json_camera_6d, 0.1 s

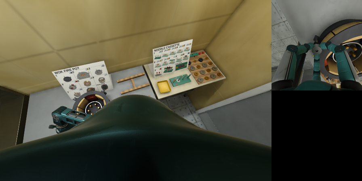R -451 281 729, 1 41 91, 48 -80 35, 21, tips 0 -19 151, 16 9 151, -17 10 151. Base. Camera 911, 0 -41 -91
{"arm": {"position": [-0.451, 0.281, 0.729], "rotation": [-0.876, -0.434, 0.209, 0.482, -0.802, 0.353], "gripper": 0.021, "thumb": [0.000, -0.019, 0.151], "index": [0.016, 0.009, 0.151], "middle": [-0.017, 0.010, 0.151]}, "base": [0.000, 0.000, 0.000]}

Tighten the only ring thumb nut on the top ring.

{"arm": {"position": [-0.449, 0.280, 0.727], "rotation": [-0.503, -0.785, 0.361, 0.864, -0.459, 0.206], "gripper": 0.007, "thumb": [0.000, 0.007, 0.135], "index": [-0.016, -0.009, 0.125], "middle": [0.015, -0.009, 0.126]}, "base": [0.000, 0.000, -0.001]}
